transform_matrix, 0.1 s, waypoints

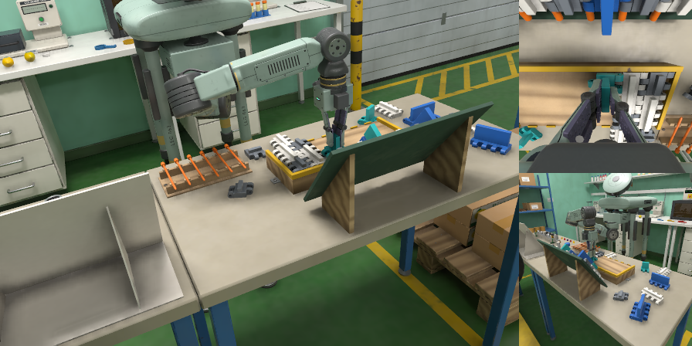R 634 205 946, 0 0 -100, 0 -100 0, 11. Base. Camera 1515 -328 1462, -81 29 -51, 39 91 -10
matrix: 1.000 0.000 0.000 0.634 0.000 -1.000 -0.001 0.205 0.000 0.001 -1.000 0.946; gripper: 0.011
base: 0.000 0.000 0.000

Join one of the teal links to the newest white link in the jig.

matrix: 1.000 0.009 0.000 0.634 0.009 -1.000 -0.001 0.205 0.000 0.001 -1.000 0.938; gripper: 0.000
base: 0.000 0.000 0.001
